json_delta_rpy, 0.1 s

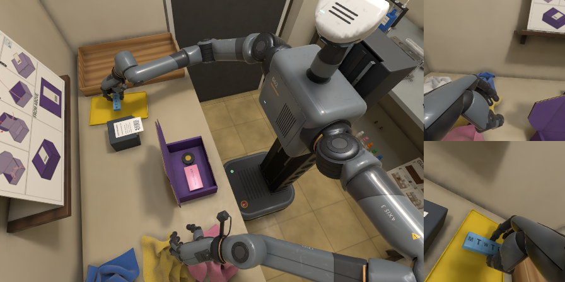R 692 -407 73, -1 -1 -100, 95 -31 -1, 13, tips 15 27 123, 25 68 125, 6 44 66, -13 40 58. L 526 258 154, 20 -62 -76, -95 -31 0, 29, tips 17 -24 124, 26 -69 125, 6 -70 125, -15 -69 121. Base. Camera 488 345 857, -17 -46 -87, -96 29 4

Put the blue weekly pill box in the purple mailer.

{"right": {"position": {"x": -0.9, "y": 0.4, "z": 0.3}, "grip": 0.00}}
